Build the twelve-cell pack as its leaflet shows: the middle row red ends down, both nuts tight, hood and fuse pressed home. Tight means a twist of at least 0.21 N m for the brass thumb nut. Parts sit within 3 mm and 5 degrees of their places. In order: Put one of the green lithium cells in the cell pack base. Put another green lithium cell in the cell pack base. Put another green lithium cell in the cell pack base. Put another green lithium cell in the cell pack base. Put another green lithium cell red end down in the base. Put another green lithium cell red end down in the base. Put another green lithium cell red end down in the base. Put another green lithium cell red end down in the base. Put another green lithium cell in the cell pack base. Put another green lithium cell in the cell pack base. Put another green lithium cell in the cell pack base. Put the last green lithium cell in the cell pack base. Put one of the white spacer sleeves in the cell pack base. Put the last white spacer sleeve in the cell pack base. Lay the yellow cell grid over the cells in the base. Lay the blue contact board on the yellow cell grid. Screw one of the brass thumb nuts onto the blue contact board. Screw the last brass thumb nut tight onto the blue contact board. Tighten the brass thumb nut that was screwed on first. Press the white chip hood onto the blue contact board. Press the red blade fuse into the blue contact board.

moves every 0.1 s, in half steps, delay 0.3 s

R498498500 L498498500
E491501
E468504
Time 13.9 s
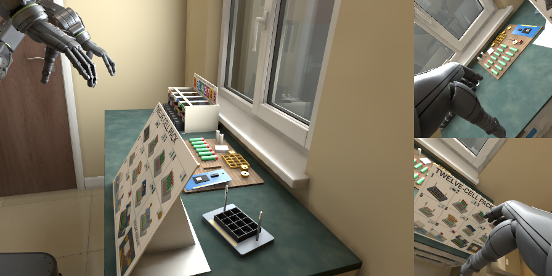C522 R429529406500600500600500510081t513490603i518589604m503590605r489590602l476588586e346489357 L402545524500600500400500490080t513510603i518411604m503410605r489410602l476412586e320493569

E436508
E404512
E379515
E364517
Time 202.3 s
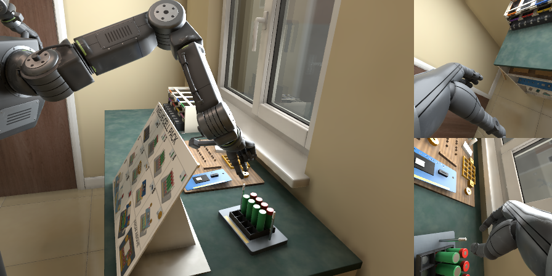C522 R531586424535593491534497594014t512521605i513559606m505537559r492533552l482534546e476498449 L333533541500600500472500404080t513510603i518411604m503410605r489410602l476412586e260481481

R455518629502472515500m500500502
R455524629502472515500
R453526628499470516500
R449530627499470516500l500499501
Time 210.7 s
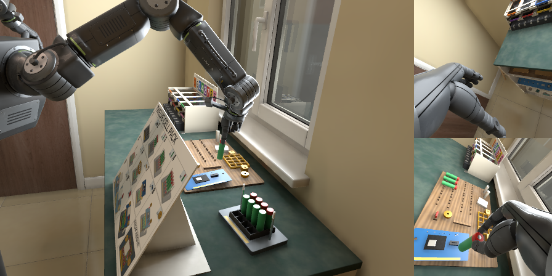C522 R520577453486599503511499599006t512525604i513552606m505537556r492535550l482534545e472488443 L333533542500600500472500404080t513510603i518411604m503410605r489410602l476412586e260481481

R529500354500514494500e525528428
R531500355498514493500e524536430
R534500360498516493500
R535502369498516493500
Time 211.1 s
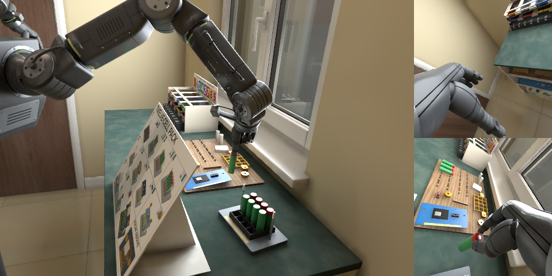C522 R526577430490599504519498598006t512525604i513551606m505537555r492535549l482534545e477489429 L333533541500600500472500404080t513510603i518411604m503410605r489410602l476412586e260481481

R537502386498514493500
R534502408498512493500
R523502440
R513500468499506498500
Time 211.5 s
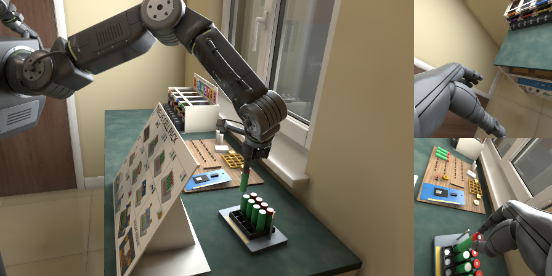C522 R532577407493600504527498596006t512525604i513551606m505537555r492535549l482534545e481496417 L333533541500600500472500404080t513510603i518411604m503410605r489410602l476412586e260481481

hold
Rt501506499i501494498
Rt501505499m500500501
Rr500500501l501499501
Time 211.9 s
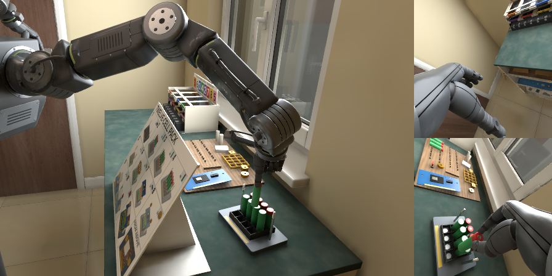C522 R537578395496600504532498595006t512525604i513551606m505537555r492535549l482534545e483502411 L333533541500600500472500404080t513510603i518411604m503410605r489410602l476412586e260481481

R498502499501500498500t501506499i500495499
R496524499503500497500
R497550497505502495500
R497572497505502495500
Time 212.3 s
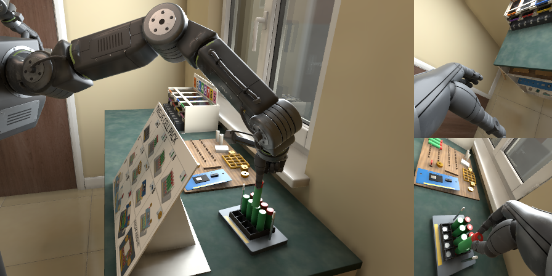C522 R537578395496600503533498594007t513525605i514551606m505537556r492535550l482534545e483502411 L333533542500600500472500404080t513510603i518411604m503410605r489410602l476412586e260481481

R497584497
R496578499
R496566499
R498552499
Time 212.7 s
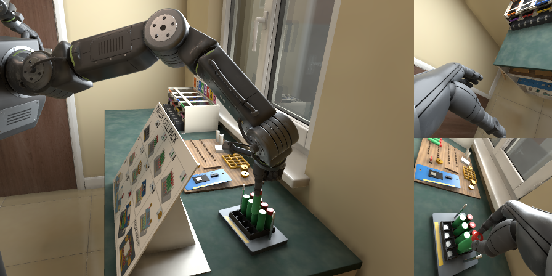C522 R537584395498600506534496594007t513525605i513552606m505537556r492535550l482534546e484506409 L333533542500600500472500404080t513510603i518411604m503410605r489410602l476412586e260481481

R498542499t500506498i501493498m500500501
R498528499t500505498i501494498
hold
hold
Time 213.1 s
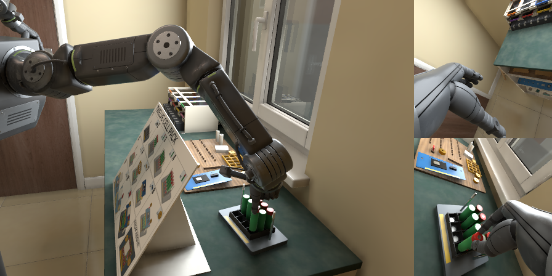C522 R537595395498600506534495594007t513525605i513552606m505537556r492535550l482534546e485513407 L333533541500600500472500404080t513510603i518411604m503410605r489410602l476412586e260481481

Rt500506499
hold
hold
hold
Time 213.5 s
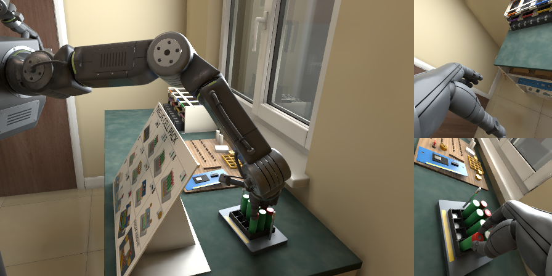C522 R537600395498600506534495594007t513525604i513551606m505537557r492535550l482534546e486515406 L333533541500600500472500404080t513510603i518411604m503410605r489410602l476412586e260481481

hold
R496498499
hold
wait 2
Rt500503499i500497499
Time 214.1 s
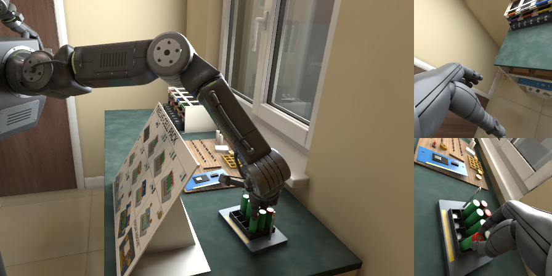C522 R537600395498600506534495594007t512525605i513552606m505537557r492535550l482534546e486515406 L333533541500600500472500404080t513510603i518411604m503410605r489410602l476412586e260481481

Rt501500500i500499500
R497498497t500499500i500501500
Rt500498500i500502500
Rt500498500i500502500
Rt500497500i500503500
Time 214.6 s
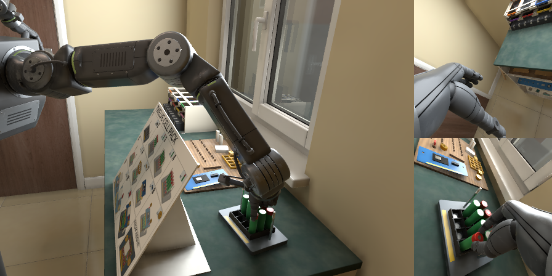C522 R537600395498600506534495594008t513524605i513552606m505537557r492535550l482534546e486515406 L333533541500600500472500404080t513510603i518411604m503410605r489410602l476412586e260481481

Ri500505500m500500501r500500501l500500501
Ri500504500m500500502r500500502
Rl500500501
Rm500500502r500500502l500500501
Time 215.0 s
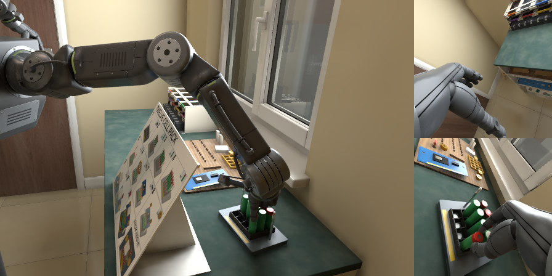C522 R537600395498600506534495594012t512521605i513555606m505537557r492535550l482534546e486515406 L333533541500600500472500404080t513510603i518411604m503410605r489410602l476412586e260481481

Rm500500502l500500501
Rr500499502l500500501
Rt500501500i499499500m500500502r500499502l500500501
Rl500500501
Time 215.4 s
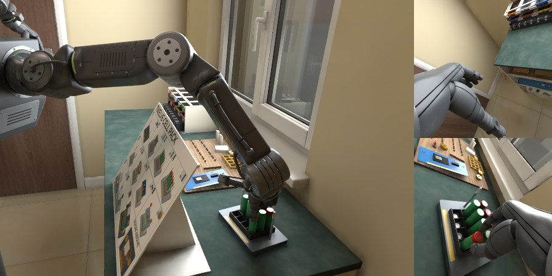C522 R537600395498600506534495594015t512520605i513558606m505537560r492535553l482533547e486515406 L333533542500600500472500404080t513510603i518411604m503410605r489410602l476412586e260481481

Rl500500501
hold
hold
R498466499t500499500l501499501
R497436503m500500501
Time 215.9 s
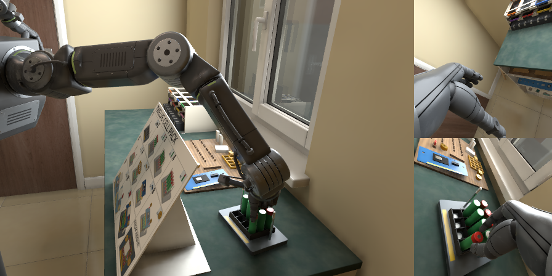C522 R537600395498600506534495594014t512521605i512558606m505536561r492534555l482533548e486515406 L333533541500600500472500404080t513510603i518411604m503410605r489410602l476412586e260481481

R492416527500496500500l500500501
R486418558500492500500
R478442592498488499500
R473468617498486499500
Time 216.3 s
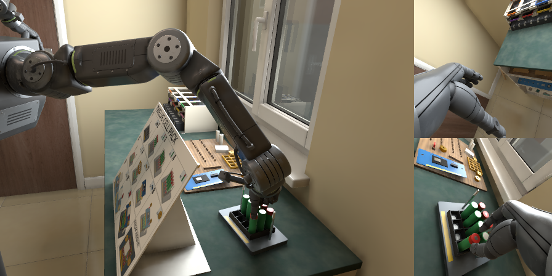C522 R537596395499600506534495594014t512521605i512558606m506536562r492534555l482533550e485512407 L333533541500600500472500404080t513510603i518411604m503410605r489410602l476412586e260481481

R469488632500484500500e479440559
R464498640500482500500e480450557
R462504641500480500500e480458555
R458508640498478499500e482468555
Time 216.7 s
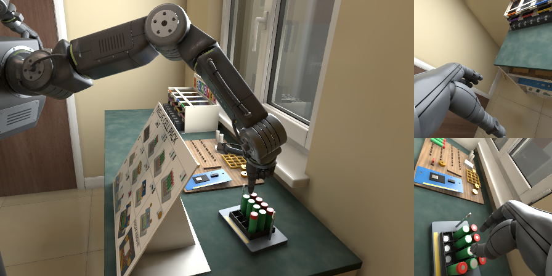C522 R535587404499600505530495595014t512520605i512558606m506536562r492534555l482533550e483501416 L333533541500600500472500404080t513510603i518411604m503410605r489410602l476412586e260481481

R457512637498478499500
R455516637500476500500
R451518636500476500500
R449520635500476500500
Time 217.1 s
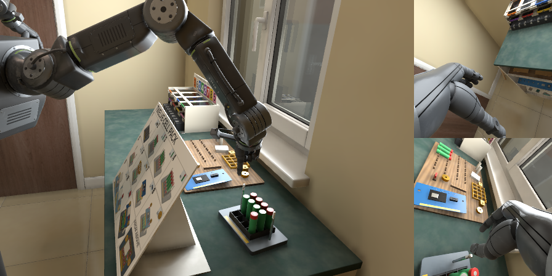C522 R529587429499600504519496598014t512520605i512558606m506536562r492534555l482533550e480493425 L333533542500600500472500404080t513510603i518411604m503410605r489410602l476412586e260480482

R448520633498476499500
R444522632498476499500e487502554
R440522631498476499500
R436522629501476498500
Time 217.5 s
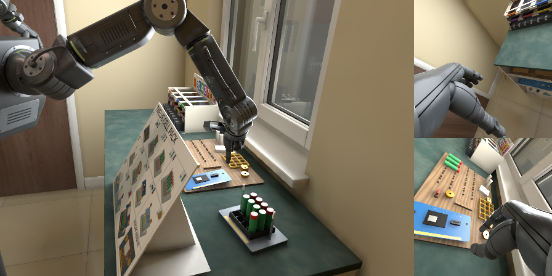C522 R522590451499600503506497600014t512520605i512558606m506536562r492534555l482533550e477491434 L333533542500600500472500404080t513510603i518411604m503410605r489410602l476412586e260480481

R433520626501478498500
R430520623501478498500e475512574
R426520622500478500500e459516599
R424520620500476500500e444524617
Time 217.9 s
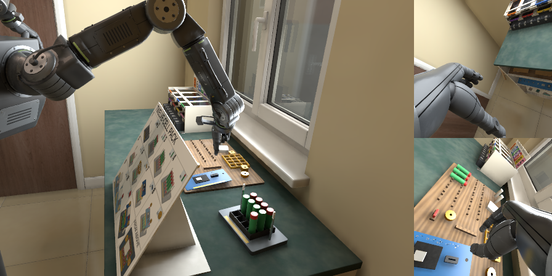C522 R513594472499600501493499600014t512520605i512558606m506536562r492534555l482533550e475491443 L333533542500600500472500404080t513510603i518411604m503410605r489410602l476412586e260480481

R424522620501478498500e431534626
R425526616501480498500e421544625
R430534609501482498500e419556616
R439540599500486500500e426564600
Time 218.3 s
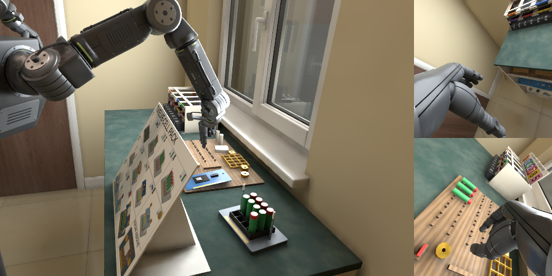C522 R502597492499600500481499598014t512520605i512558606m506536562r492534555l482533550e469493458 L333533542500600500472500404080t513510603i518411604m503410605r489410602l476412586e260480481

R451544586e438566580
R463544571e452562559
R477532545
R487518523
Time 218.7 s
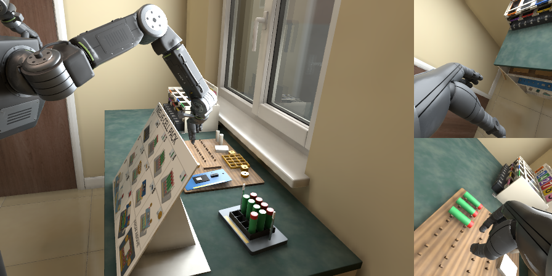C522 R492602510500600500471500596014t512520605i512558606m506536562r492534555l482533550e457501476 L333533542500600500472500404080t513510603i518411604m503410605r489410602l476412586e260480481

hold
hold
hold
hold
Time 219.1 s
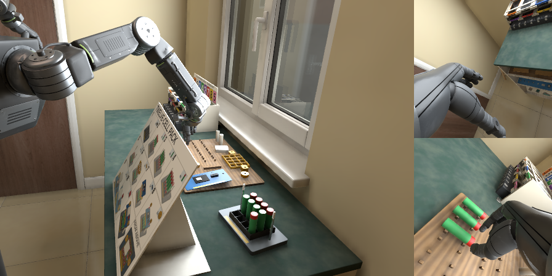C522 R487608519500600500469500595014t512520605i512558606m506536562r492534555l482533550e451509484 L333533542500600500472500404080t513510603i518411604m503410605r489410602l476412586e260481481

hold
hold
R501498496
R503498497
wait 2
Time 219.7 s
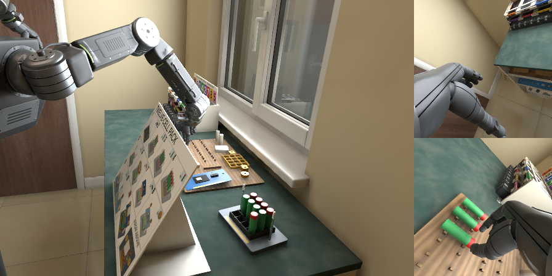C522 R487608520500600500469500595014t512520605i512558606m506536562r492534555l482533550e450509484 L333533542500600500472500404080t513510603i518411604m503410605r489410602l476412586e260481481

hold
hold
R499514498
R499526496
R501536496e499536510
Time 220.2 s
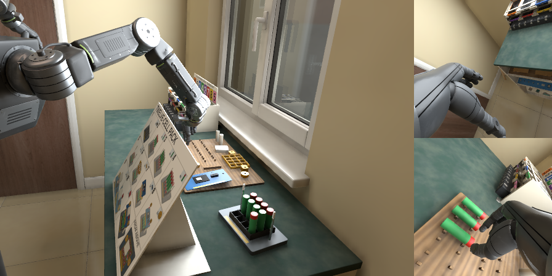C522 R487608519500600500469500595014t512520605i512558606m506536562r492534555l482533550e451509484 L333533542500600500472500404080t513510603i518411604m503410605r489410602l476412586e260481481

R501534496
R501524498
hold
hold
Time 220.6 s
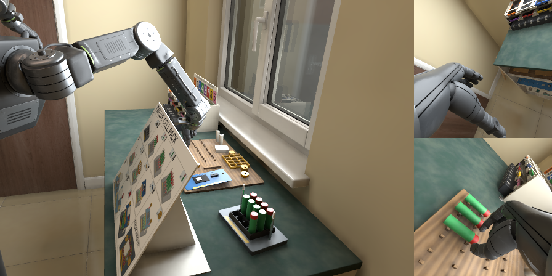C522 R487612519500600500469500595014t512520605i512558606m506536562r492534555l482533550e451512484 L333533542500600500472500404080t513510603i518411604m503410605r489410602l476412586e260480481

hold
R499500498i500501500
hold
Rt501504500i501495500
Rt500506500i501493500
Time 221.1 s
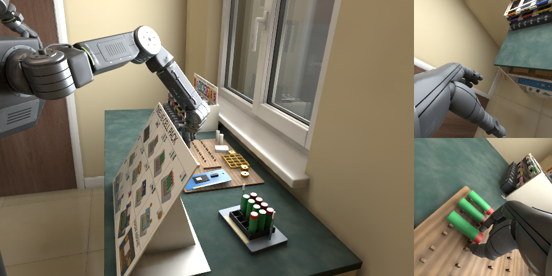C522 R487615519500600500469500595014t512520605i512557606m506536562r492534555l482533550e451515485 L333533542500600500472500404080t513510603i518411604m503410605r489410602l476412586e260480481

Ri501493500
Rt500506500i501493500
Rt500504499i500495499
Rt501504499m500500498r500500499l500500499
Rr500500498l500500498
